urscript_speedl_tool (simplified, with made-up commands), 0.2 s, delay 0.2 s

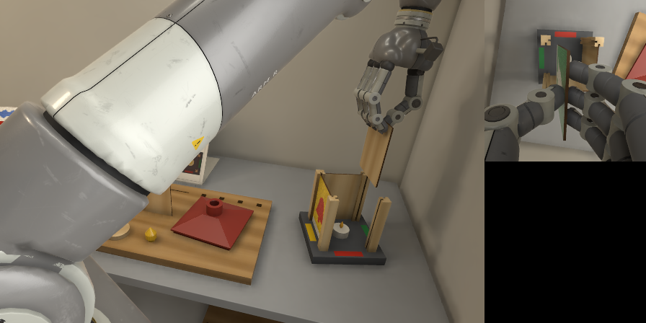R 299 216 624, -11 98 -14, -99 -11 0, 0, tips 0 -11 175, 30 9 178, 0 9 178, -30 9 178. Camera 537, 2 46 89, 100 -5 0

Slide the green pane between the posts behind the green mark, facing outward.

speedl(in_tool([0.006, -0.039, 0.030, -0.03, -0.07, -0.02]), a=5)
rq_move(255)
set_thumb([0.000, 0.000, 0.000])
set_index([0.000, 0.000, 0.000])
set_middle([0.000, 0.000, 0.000])
set_ring([0.000, 0.000, 0.000])
